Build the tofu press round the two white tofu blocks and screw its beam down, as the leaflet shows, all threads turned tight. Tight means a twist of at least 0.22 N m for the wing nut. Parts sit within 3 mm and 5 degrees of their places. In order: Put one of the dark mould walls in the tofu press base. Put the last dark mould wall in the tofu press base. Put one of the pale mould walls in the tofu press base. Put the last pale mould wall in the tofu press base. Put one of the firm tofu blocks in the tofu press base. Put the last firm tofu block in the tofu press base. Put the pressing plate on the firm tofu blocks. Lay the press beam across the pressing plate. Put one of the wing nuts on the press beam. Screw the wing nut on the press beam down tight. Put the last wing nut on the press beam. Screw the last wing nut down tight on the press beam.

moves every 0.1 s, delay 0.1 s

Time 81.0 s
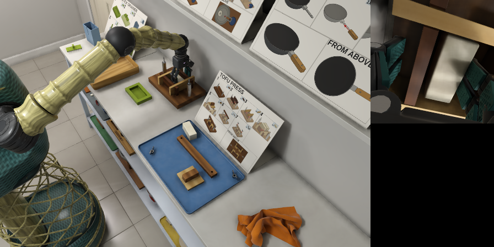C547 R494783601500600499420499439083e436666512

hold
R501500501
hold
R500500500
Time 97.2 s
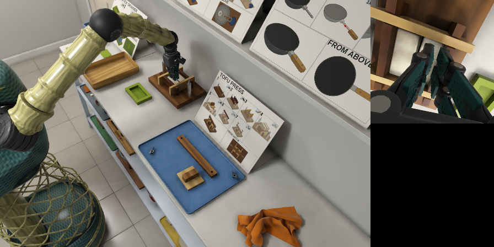C547 R484767583508600504425508434008e430641498

R506489449505488489507
R505490449504488490500
R505491450503488490505
R506493448502487490500
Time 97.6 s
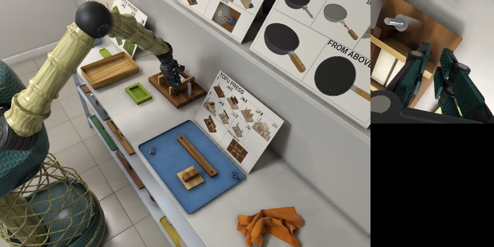C547 R486762561522596515441525423021e427626480

R506494447501487490506
R505495447500487490500
R505496448499487490505
R505498448497487490500
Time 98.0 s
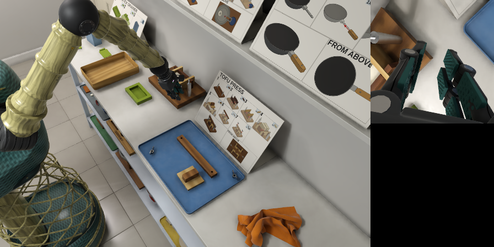C547 R489760537533592522463534414033e420615467

R505499448496488490506
R505500449495488489500
R505502448493487489505
R505503449493488489500
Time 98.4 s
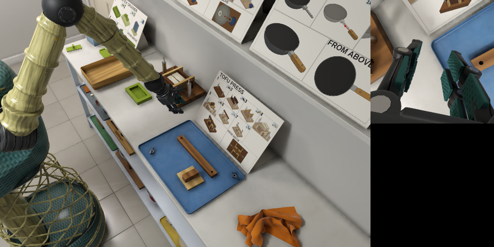C547 R491760514542587525486534407044e410608469

R506504448493488489500e476510560
R506505448492488490500e488517551
R506506448492489490500e499521542
R506508450493489490500
